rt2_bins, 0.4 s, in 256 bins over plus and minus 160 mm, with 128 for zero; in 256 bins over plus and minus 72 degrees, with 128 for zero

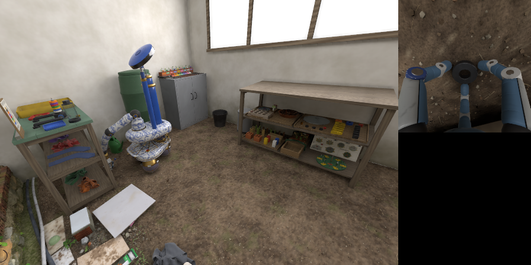R 451 -270 16, 0 0 -100, 87 50 0, 56, tips 0 -36 146, 31 18 146, -31 18 147. Base. Camera 623 1686 1242, -59 -67 -46, -72 69 -7

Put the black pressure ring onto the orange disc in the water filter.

0 128 128 128 128 128 128 197 128 132 128 125 126 128 132 125 128 128 128 128
